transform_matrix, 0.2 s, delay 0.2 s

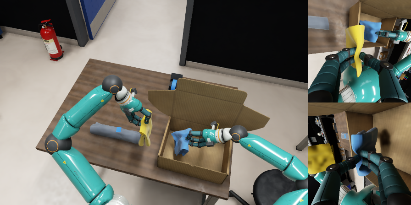R 487 28 170, 1 80 -60, -2 -60 -80, 0, tips 0 -5 142, 12 8 145, -12 9 146. L 441 220 308, 2 -48 -87, 5 -87 49, 0, tips 0 6 142, 12 -11 146, -12 -11 146. Base. Camera -82 41 1184, 58 15 -80, 27 -96 1
right matrix: 1.000 -0.016 0.007 0.487 -0.015 -0.597 0.802 0.028 -0.009 -0.802 -0.597 0.170; gripper: 0.000; thumb: 0.000 -0.005 0.142; index: 0.012 0.008 0.145; middle: -0.012 0.009 0.146
left matrix: 0.998 0.053 0.024 0.441 0.058 -0.873 -0.485 0.220 -0.005 0.485 -0.874 0.308; gripper: 0.000; thumb: 0.000 0.006 0.142; index: 0.012 -0.011 0.146; middle: -0.012 -0.011 0.146
base: 0.000 0.000 0.000

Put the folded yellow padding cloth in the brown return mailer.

right matrix: 1.000 -0.009 0.000 0.487 -0.005 -0.551 0.835 0.037 -0.007 -0.835 -0.551 0.138; thumb: 0.000 0.011 0.132; index: 0.012 -0.007 0.137; middle: -0.012 -0.009 0.137
left matrix: 0.998 0.054 0.023 0.442 0.058 -0.867 -0.496 0.229 -0.007 0.496 -0.868 0.308; thumb: 0.000 -0.012 0.132; index: 0.012 0.008 0.137; middle: -0.012 0.007 0.137
